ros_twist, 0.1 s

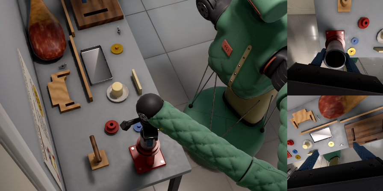R 595 -496 345, 0 0 -100, -34 -94 0, 110. L 701 131 204, 0 0 -100, -48 -88 0, 59. Camera 1048 578 1439, -30 -41 -86, -82 57 1

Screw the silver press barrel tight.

right_twist: {linear: {x: 0.000, y: 0.000, z: 0.000}, angular: {x: 0.00, y: 0.00, z: 0.00}}
right_gripper: {position: 0.110}
left_twist: {linear: {x: 0.000, y: -0.001, z: 0.000}, angular: {x: 0.00, y: 0.00, z: -0.03}}
left_gripper: {position: 0.071}
